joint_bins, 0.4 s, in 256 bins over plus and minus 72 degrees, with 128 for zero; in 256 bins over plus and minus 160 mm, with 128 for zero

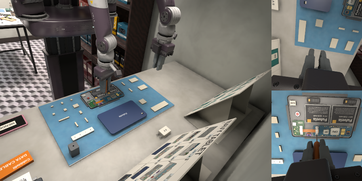R joints -26 40 36 88 2 17 -168, 408 -16 98, 0 0 -100, -21 98 1, 16. L joints 0 28 36 73 -1 42 -90, 514 201 217, 0 0 -100, -100 1 0, 14. Torso joints 870. Base. Camera 932 -361 578, -55 58 -60, 64 75 14

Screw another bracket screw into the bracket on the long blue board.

128 132 123 130 128 126 128 24 128 127 131 125 128 128 128 38 130 128 128 128
